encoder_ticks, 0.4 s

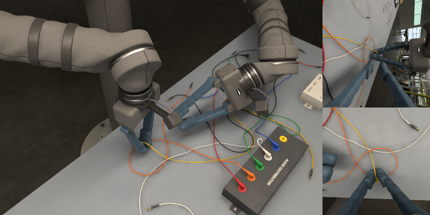R joints 87 23 -101 91 114 -92 59, 541 -61 24, 2 2 -100, 60 -80 0, 4. L joints 38 34 -41 91 126 -76 29, 537 35 66, 0 -91 -42, -33 -40 86, 14. Camera 923 -159 594, -62 23 -75, 36 93 0
3041,2310,900,3083,3346,1003,2717,4,2475,2432,1583,3084,3478,1178,2374,14

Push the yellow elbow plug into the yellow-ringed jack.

3052,2299,924,3027,3431,996,2724,0,2470,2429,1590,3082,3479,1170,2341,14
